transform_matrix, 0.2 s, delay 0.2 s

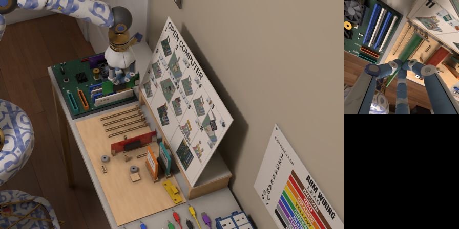R 524 30 187, 1 1 -100, 0 -100 -1, 0, tips 0 -7 146, 5 4 146, -6 4 145. Base. Camera 121 -1083 1516, 29 55 -78, 91 -40 6
matrix: 1.000 -0.001 0.008 0.524 -0.001 -1.000 0.008 0.030 0.008 -0.008 -1.000 0.187; gripper: 0.000; thumb: 0.000 -0.007 0.146; index: 0.005 0.004 0.146; middle: -0.006 0.004 0.145
base: 0.000 0.000 0.000

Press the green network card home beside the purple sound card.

matrix: 1.000 0.007 0.007 0.524 0.007 -1.000 0.007 0.135 0.007 -0.007 -1.000 0.189; gripper: 0.032; thumb: 0.000 0.018 0.129; index: -0.023 -0.014 0.119; middle: 0.023 -0.014 0.119
